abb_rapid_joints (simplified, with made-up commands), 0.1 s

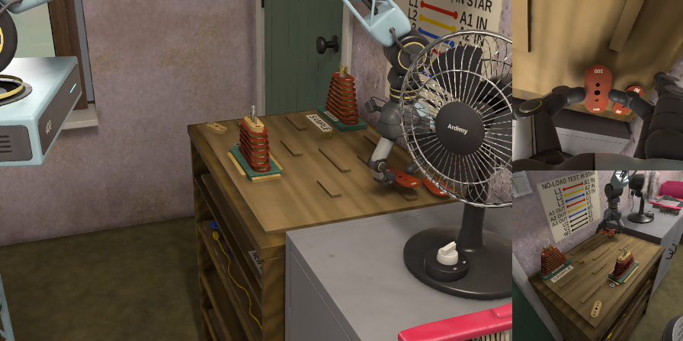R joints -22 59 -14 82 21 39 -32, 828 183 49, 4 3 -100, 86 50 5, 36, tips 0 -31 158, 30 102 173, 0 28 160, -30 102 173. Torso joints 646. Camera 443 -1026 642, 6 90 -42, 100 -7 -1
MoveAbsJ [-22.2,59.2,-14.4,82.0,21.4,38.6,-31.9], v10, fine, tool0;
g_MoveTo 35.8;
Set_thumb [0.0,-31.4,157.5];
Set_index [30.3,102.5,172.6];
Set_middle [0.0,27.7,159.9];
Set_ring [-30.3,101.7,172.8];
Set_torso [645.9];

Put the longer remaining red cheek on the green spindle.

MoveAbsJ [-25.5,54.0,-16.1,87.7,22.4,38.4,-29.7], v300, fine, tool0;
g_MoveTo 20.9;
Set_thumb [0.0,-29.2,156.5];
Set_index [30.3,100.2,173.8];
Set_middle [0.0,23.5,157.8];
Set_ring [-30.3,99.8,173.3];
